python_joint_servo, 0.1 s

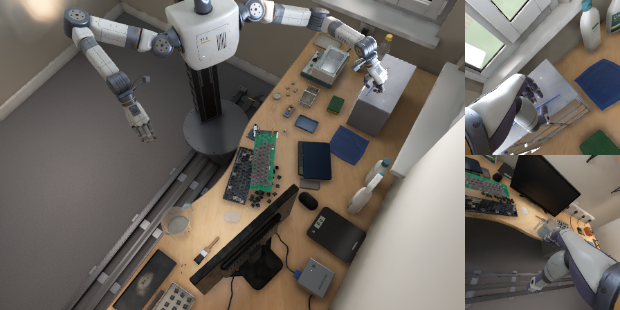R joints 47 128 -48 133 105 -41 12, 349 -428 324, 0 0 -100, 100 8 0, 96, tips 15 -12 123, 21 106 124, 4 106 125, -13 107 122, -28 104 102. L joints 42 66 -24 79 54 -71 22, 594 580 226, 0 0 -100, -93 -38 0, 7, tips 17 -31 106, 18 -63 108, 6 -43 74, -10 -40 66, -21 -39 60. Torso joints 680. Base. Camera 1223 -431 1568, -42 18 -89, 46 89 -3
right.servo_j([0.816, 2.227, -0.835, 2.326, 1.833, -0.709, 0.203])
right.gripper.move(0.096)
right.move_thumb(0.015, -0.012, 0.123)
right.move_index(0.021, 0.106, 0.124)
right.move_middle(0.004, 0.106, 0.125)
right.move_ring(-0.013, 0.107, 0.122)
right.move_little(-0.028, 0.104, 0.102)
left.servo_j([0.729, 1.146, -0.417, 1.375, 0.945, -1.237, 0.379])
left.gripper.move(0.007)
left.move_thumb(0.017, -0.031, 0.106)
left.move_index(0.018, -0.063, 0.108)
left.move_middle(0.006, -0.043, 0.074)
left.move_ring(-0.010, -0.040, 0.066)
left.move_little(-0.021, -0.039, 0.060)
torso.move(0.680)
base.move(0.000, 0.000, 0.000)

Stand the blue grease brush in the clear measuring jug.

left.servo_j([0.723, 1.145, -0.417, 1.371, 0.945, -1.229, 0.376])
left.gripper.move(0.008)
left.move_thumb(0.017, -0.031, 0.107)
left.move_little(-0.021, -0.040, 0.059)
